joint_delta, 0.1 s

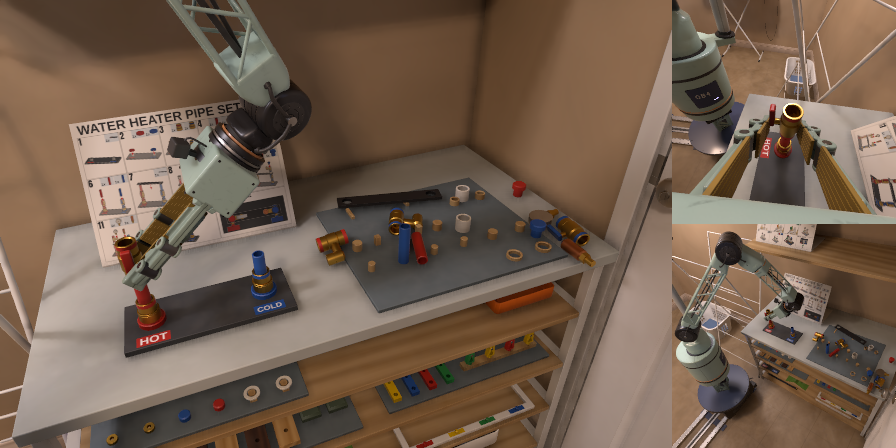R joints 10 38 110 27 76 20, 572 60 148, -51 54 -67, 73 68 0, 52. Torso joints 11. Base. Camera 137 -496 623, 75 35 -55, 40 -92 -4

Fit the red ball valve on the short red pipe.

R501506502501494495489 B500500500
